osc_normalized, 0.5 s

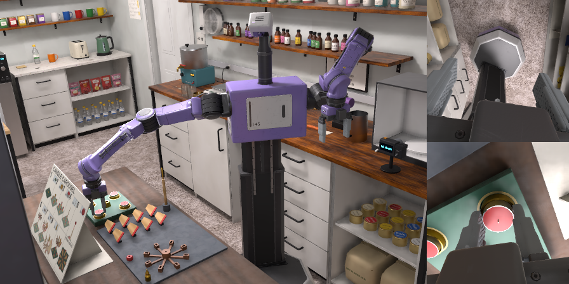R 262 -766 53, -1 0 -100, 22 -97 0, 36. L 424 183 357, 0 0 -100, 25 -97 0, 94. Base. Camera 1908 -370 987, -92 6 -38, 9 99 -7

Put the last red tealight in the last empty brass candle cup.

[-0.003, 0.000, -0.016, 0.006, 0.000, 0.000, 0.32, 0.000, 0.000, 0.000, 0.000, 0.000, 0.000, -1.00, 0.000, 0.000, 0.000]
